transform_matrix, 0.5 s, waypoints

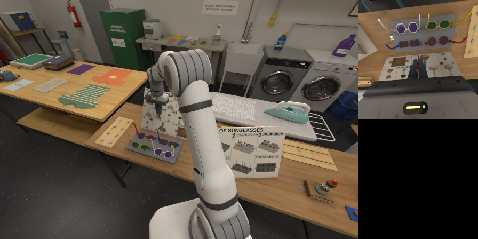R 626 110 1104, -7 4 -100, 53 85 0, 3. Base. Head -13 44. Camera 4 132 1637, 70 -16 -69, -22 -97 0
matrix: -0.844 0.532 -0.066 0.626 0.530 0.847 0.039 0.110 0.077 -0.003 -0.997 1.104; gripper: 0.003
base: 0.000 0.000 0.000
head: -0.226 0.767

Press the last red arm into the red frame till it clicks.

matrix: -0.849 0.524 -0.068 0.638 0.522 0.852 0.046 0.158 0.082 0.004 -0.997 1.009; gripper: 0.000
